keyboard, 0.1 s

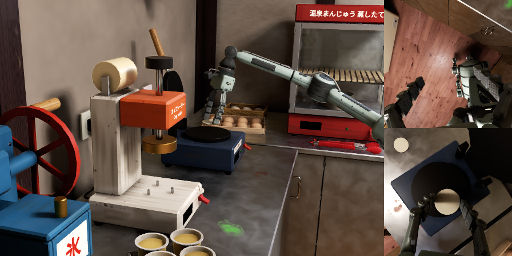R 78 401 1603, -28 95 -14, -44 0 90, 65. L 440 248 744, 0 100 0, -34 0 94, 116. Camera 563, 0 27 96, 100 -2 0

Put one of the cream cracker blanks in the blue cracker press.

R> d1 f6 w1 x4
